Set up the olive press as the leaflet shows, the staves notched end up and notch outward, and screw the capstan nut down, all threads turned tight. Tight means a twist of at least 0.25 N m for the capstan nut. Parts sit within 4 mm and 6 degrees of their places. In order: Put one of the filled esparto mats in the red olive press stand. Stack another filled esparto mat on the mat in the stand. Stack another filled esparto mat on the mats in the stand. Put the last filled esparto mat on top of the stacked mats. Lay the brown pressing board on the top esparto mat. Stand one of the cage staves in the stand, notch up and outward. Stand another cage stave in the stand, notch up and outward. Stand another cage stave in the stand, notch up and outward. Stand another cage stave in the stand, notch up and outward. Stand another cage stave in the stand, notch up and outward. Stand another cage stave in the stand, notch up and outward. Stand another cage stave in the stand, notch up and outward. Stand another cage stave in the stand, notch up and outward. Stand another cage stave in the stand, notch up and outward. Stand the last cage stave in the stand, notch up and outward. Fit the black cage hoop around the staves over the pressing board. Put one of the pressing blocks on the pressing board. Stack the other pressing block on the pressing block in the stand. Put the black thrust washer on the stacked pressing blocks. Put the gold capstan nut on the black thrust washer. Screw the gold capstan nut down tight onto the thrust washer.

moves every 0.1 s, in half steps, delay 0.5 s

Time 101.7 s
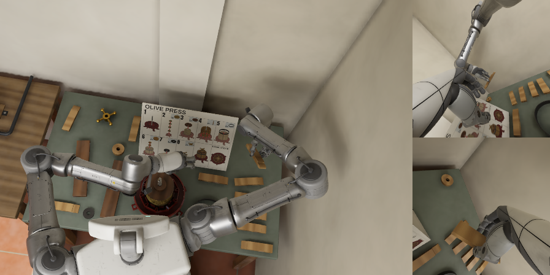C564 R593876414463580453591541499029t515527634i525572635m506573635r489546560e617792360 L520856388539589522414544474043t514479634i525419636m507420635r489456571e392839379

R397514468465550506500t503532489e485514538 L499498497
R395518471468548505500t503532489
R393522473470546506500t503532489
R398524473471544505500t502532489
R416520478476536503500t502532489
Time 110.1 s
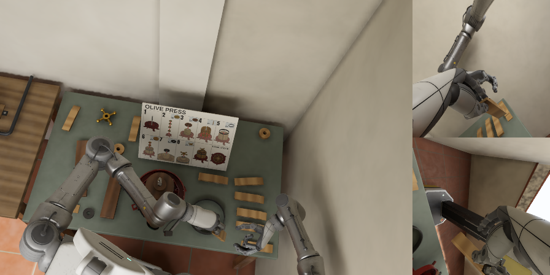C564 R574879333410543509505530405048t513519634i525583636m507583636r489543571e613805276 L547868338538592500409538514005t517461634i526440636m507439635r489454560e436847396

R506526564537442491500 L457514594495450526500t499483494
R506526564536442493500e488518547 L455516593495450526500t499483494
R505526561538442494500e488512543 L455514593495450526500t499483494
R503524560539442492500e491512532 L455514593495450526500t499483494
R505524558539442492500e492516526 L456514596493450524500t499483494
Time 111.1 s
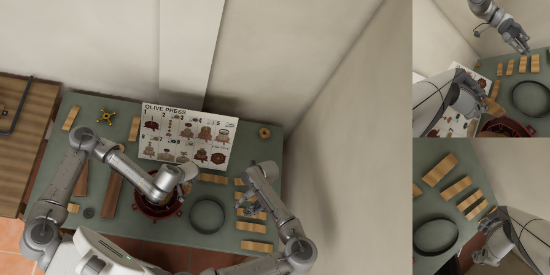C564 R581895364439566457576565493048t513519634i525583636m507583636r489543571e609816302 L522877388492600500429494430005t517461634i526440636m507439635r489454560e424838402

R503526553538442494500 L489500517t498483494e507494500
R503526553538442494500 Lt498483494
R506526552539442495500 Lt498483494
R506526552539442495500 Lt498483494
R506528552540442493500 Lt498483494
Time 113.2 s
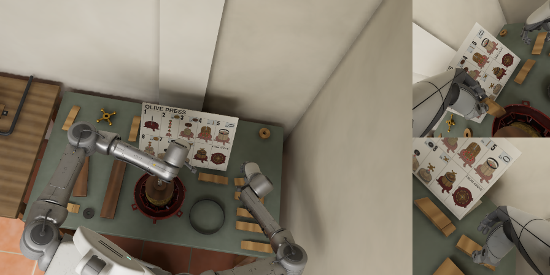C564 R591922405500600500491500600047t513519634i525582636m507583636r489543571e608837299 L512881407477597490460481410005t517461634i526440636m507439635r489454560e425834402

R498500499 L495498497t498483494
R498518499 L492502487502498501500t498483494
R497536498 L488506478t498483494
R497550498 L487508472501498503500t498483494
R499552497 L486508474t498483494e499492502
R497540498 L491510482t498483494e498482503
R497522498 L493508493t498483494e501482503
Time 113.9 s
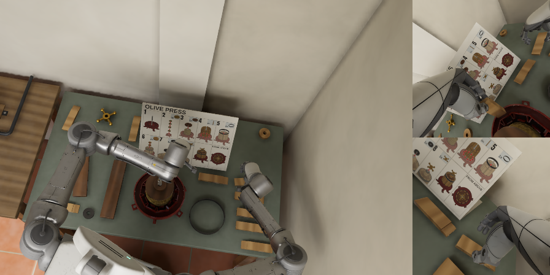C564 R591923405500600500491500600047t513519634i525582636m507583636r489543571e608838300 L512881406477597490460481410005t517461634i526440636m507439635r489454560e425834402

L497508498t498483494
L498504499t498483494
L504502501t497483494
R498498499 L508500503t497483494
L509500504t497483494
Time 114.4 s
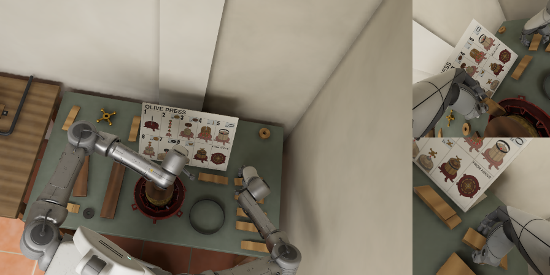C564 R591935405500600500491500600047t513519634i525582636m507583636r489543571e606846301 L510884401475596490461481410005t517461634i526440636m507439635r489454560e424832403

L505498503501500498500t497483494
L494498498503500492500t497483494
L482500491506500487500t497483494
L472502488508500481500t497483494m500508496
L467504485509500479500t497483494
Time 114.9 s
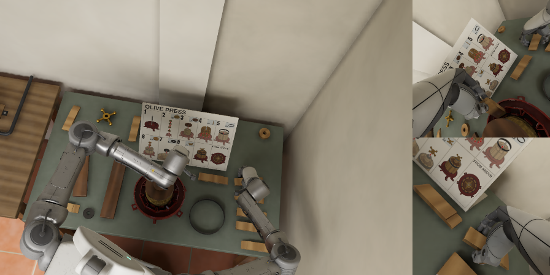C564 R591935405500600500491500600047t513519634i525582636m507583636r489543571e605846301 L512885402475596490461481410005t517461634i526440636m507439635r489454560e426832402

L465508484510500478500t497483494
L465512484509500479500t497483494
L474516488504500486500t497483494
L487516491502500494500t497483494
L493512496t497483494
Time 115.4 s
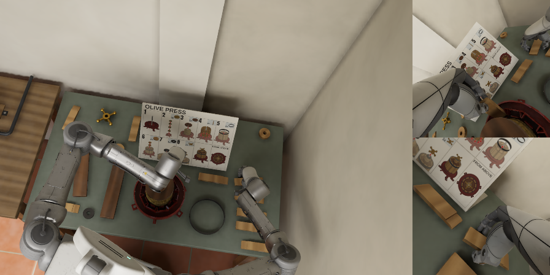C564 R591935405500600500491500600047t513519634i525582636m507583636r489543571e605846301 L508886400488599495460491409005t517461634i526440636m507439635r489454560e417836403

Lt497483494
Lt497483494
Lt497483494
Lt497483494
Lt497483494
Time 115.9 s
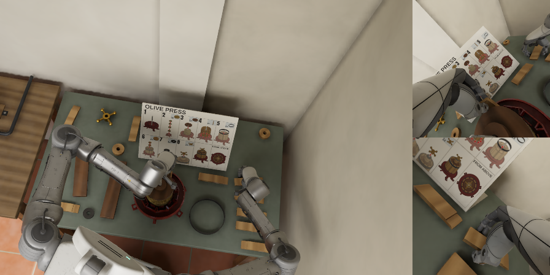C564 R591935405500600500491500600047t513519634i525582636m507583636r489543571e605846301 L503890398498600500459499409005t517461634i526440636m508439635r489454560e408843402

Lt497483494
Lt497483494
Lt497483494
R498496496 Lt497483494
Lt497483494
Lt498483494
Lt498483494
Lt498483494
Rt500503501i500496500m499496500 Lt499491497i499505498m499504498
Rt501506501i500492500m499493500 Lt500501500i500501500m500501500
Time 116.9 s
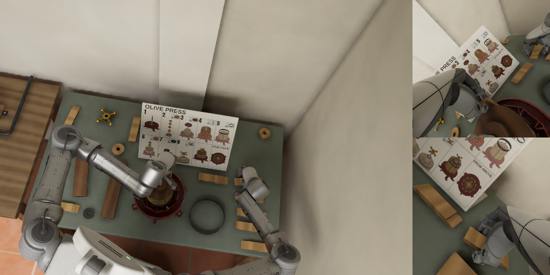C564 R591935405500600500491500600047t513519634i525582636m507583636r489543571e606846301 L503890398498600500459499409005t517461634i526440636m508439635r489454560e408843402

Rt502509500i500489500m500490500 Li500499500m500499500
Rt502511500m500489500
Rt501505500i500494500m500494500 Lt500500499i500499500m500499500
R497498498t500506499i500495499m500498499 Li500498500m500499500
Rt502519495i499490497m500492496r500500498 Lt499504500i500494500m500495500r500500501
Rt503530490i498485495m499487494r500500497 Lt499508500i500491500m500492500r500502505
Rt503531489i498484495m499486494r500500497 Lt498510500i500489499m500489499r500503507
Rt504533488i498482494m499484494r500500497 Lt498511500i500489500m499489500r500503507
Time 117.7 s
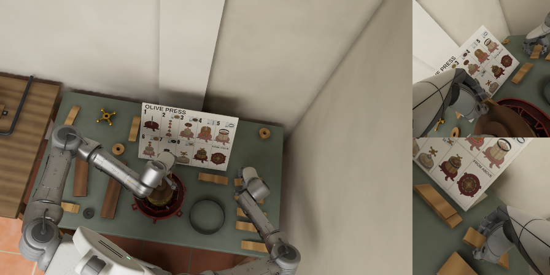C564 R591935405500600500491500600032t514525635i525573636m507573636r489543571e606846301 L503890398498600500459499409008t516463635i526438636m508438636r489454560e408843402

Rt503533488i498481494r500500497 Lt498510500i500490500m499489500r500501506
Rt503533488m499483494r500500497 Lt499506500r500500504
Rt503533488r500501497
Rt503531489i497482494m499485494r500501497
Rt503530490i497483495r500501497 Lr500500501
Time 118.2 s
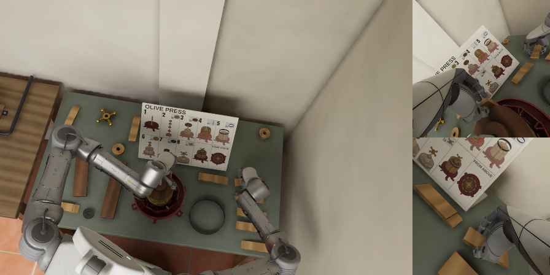C564 R591935405500600500491500600029t515527634i526572636m507573635r489543568e606846301 L503890398498600500459499409027t515471634i526428635m508428635r489456566e408843402

Rt503529490i497484495m500486494r500501497
Rt503528491m500486495
Rt503528491m500487495r500501499
R498486499t503527491r500502499 L498494499
R497466498t503527491i498485495 L497486498e501488503
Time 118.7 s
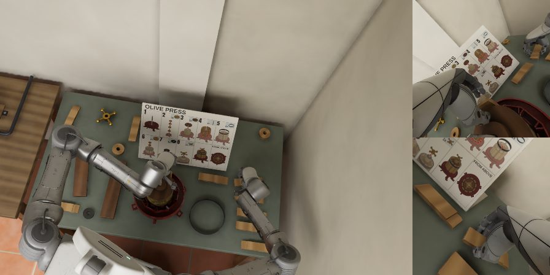C564 R591935405500600500491500600029t515527634i526572636m506572636r489544563e606846301 L503890398498600500459499409043t514479634i526420636m507419635r489457571e408842402

R496440499t503527492 L497468498e501476506
R494414498t503528491m499487495 L497444498e502464508
R479408496507494490500t503530491i498484496m499486495 L508424498e516456508
R451416491517486475500t503530491 L529412500502502501500e538444508
R428432486524478463500t503530490i498484495 L545406501502504501500
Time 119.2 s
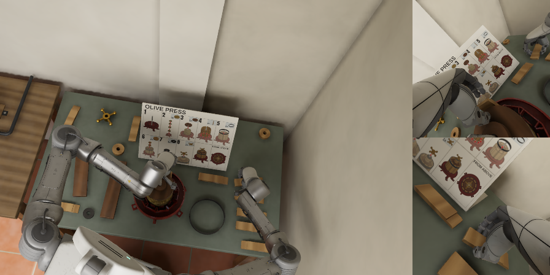C564 R591932405500600500491500600029t515527634i525572636m507572635r489547560e606844300 L503889398498600500459499409043t514479634i526420636m507419635r489457571e408841403

R415442484530474455500t503529491 L552404501502504501500
R407446484534472453500t503528491i498485495m499487495 L551404503502504501500
R405446485535472451500t503528492e489542498 L552404501502504501500
R405446485535472451500t503527492e486542507 L550404500503504499500
R407448484535472451500t503527492e484542513 L549404502503504499500
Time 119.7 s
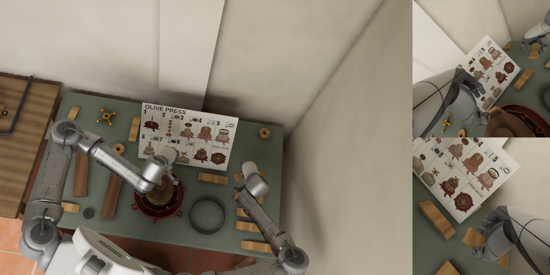C564 R585913404512599509484493598029t515527634i525572636m507572636r489547560e610838294 L507872399498600501458500409043t514479634i526420636m507419635r489457571e415829405

R407452484536472449500t503527492e482542519 L545424501502504501500
R410452484534472448500t503527492 L535456502
R411452486533472450500t503527492 L521482502501502498500
R411450486533472450500t503527492
R411450486536472449500t503527492
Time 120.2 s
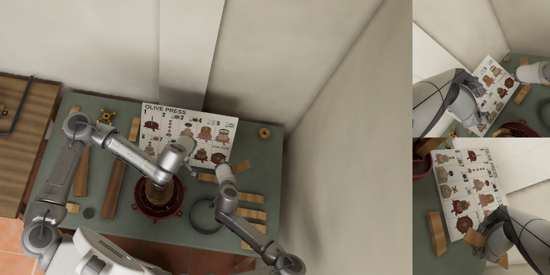C564 R563897402545577544454478586029t515526634i525571636m507572636r489547560e607849292 L522847399496600502455500411043t514479634i526420636m507419635r489457571e429812403

R413452486536472449500t503527492e481514533
R426458489530476455500t503527492
R443468491522482467500t503527492
R464480496514488478500t503527492
R484490499t503527492
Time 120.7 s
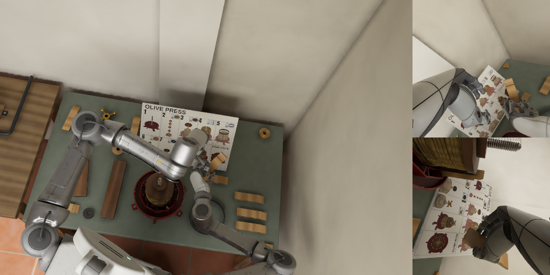C564 R540882399556533576425482563029t515526634i525571636m507572636r489547560e602857299 L529838400496600502453500412043t514479634i526420636m507419635r489457571e434808401

R494496498t503527492
R497498498500498500500t503527492
Rt503527492
Rt503527492
Rt503527492
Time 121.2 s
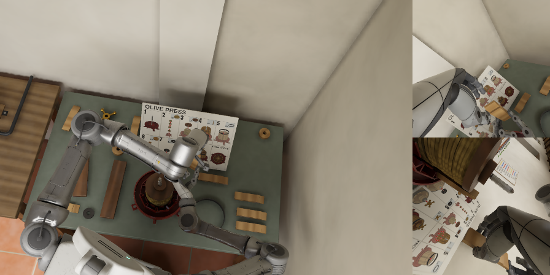C564 R526872398548499588412496548029t515526634i525571636m507572636r489547560e600858304 L529838400496600502453500412043t514479634i526420636m507419635r489457571e434808401

Rt503527492 Lt500498500i500503500m500502500
Rt502527492 L496510499499500497500t501495500i500506500m500505500
Rt502527492 L494522501m500505500
Rt502527492 L494532501499500497500t501495500i500506500m500505500
Rt502527492 L496532499t501496500i500506500m500505500
Rt502527492 L497532498t501496500i500506500m500505500
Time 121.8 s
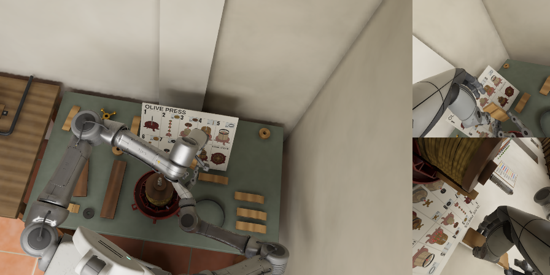C564 R525872398547499588412496547029t515526634i525571636m507572636r489547560e600858304 L529838400496600502453501412043t514479634i526420636m507419635r489457571e434808401

Rt502528492 L497526498t501496500i500506500m500505500
Rt502528492 L497516498t501496500i500506500m500505500
Rt502528492 Lt501496500i500506500m500505500
Rt502528491i499486496 Lt501496500i500506500m500505500
Rt502527491 Lt501496500i500506500m500505500
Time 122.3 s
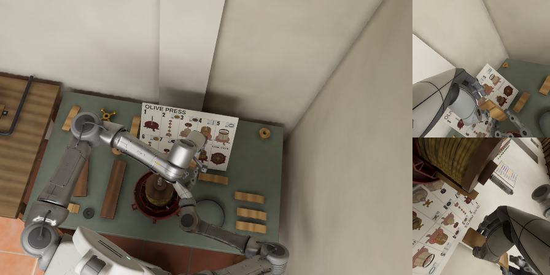C564 R525872398547499588412496547029t515526634i525571636m507572636r489547560e600858304 L528846400498600502453501412027t515472634i526430636m507428635r489457571e433814402

Rt502527492 Lt501496500i500507500m500505500
Rt502528492 Lt501496500i499506499m500505499
Rt503528491 Lt500498500i499502499m500505500
Rt503528491 Lt500501500m500505500
Rt503528492 Lm500504500
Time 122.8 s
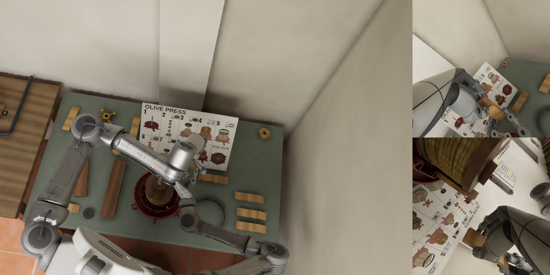C564 R525872398547499588412496547029t515526634i526571636m507572636r489547560e600858304 L528849400498600502453501412014t516467634i526438636m507434636r489457571e433815402

Rt503528492 Lt501495499i500503499m500501499
Rt503528492 Lt501487497i499505499m500502498r500500498
Rt503528491 Lt502481494i498508497m500505496r500500497
Rt503528492i497486496 Lt502481494i498510496m499508496r500500497
Rt503528492 Lt502482494i498511496r500500497
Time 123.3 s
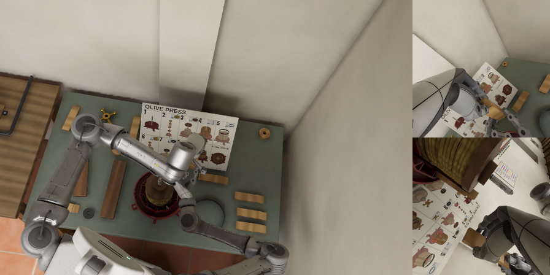C564 R525872398547499588412496547029t515526634i526571636m507572636r489547560e600858304 L528848400498600502453501412008t516466635i526441636m507441636r489457571e433815402

Rt503528492 Lt501483494r500500497
Rt503528492 Lt502483494r500500497
Rt503528492 L495498497t502482494r500500497
Rt503527491 Lt502482494r500499497
Rt503527491 Lt502482494r500499497
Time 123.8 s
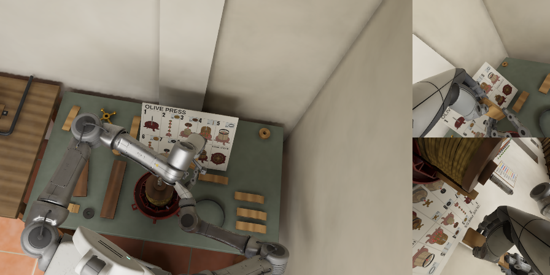C564 R525872398547499588412496547029t515527634i526572636m507572636r489547560e600858304 L528849400498600502453501412005t516463634i527442636m506442635r489457567e433815402

Rt503527492 Lt502482494r500499497
Rt503528491i498485495 Lt502482494r500499498
Rt503529491i498484495m499486495 Lt502482494
Rt501515497i499492498m500493498 Lt501482494r500498499
Rt500501500i500500501m500499500 Lt501482494
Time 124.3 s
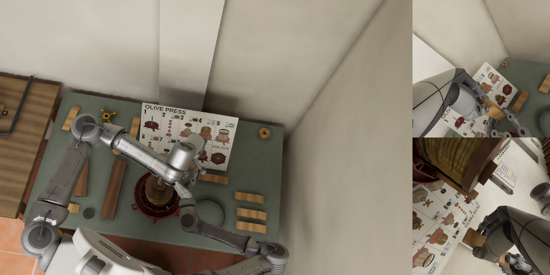C564 R525872398547499588412496547029t515527634i525572636m507572636r489547560e600858304 L528848400498600502453501412005t516463634i527443636m506442635r489456563e432815402

Rt500499500i500501500m500501500 Lt501482494
Lt501482494
Rt500500499i500501499m500501499 Lt501482494
Rt500499500 Lt501482494
Rt499496500i500505500m500505500 Lt501482494
Rt499493500i500509500m500508500r500498505 Lt501482494
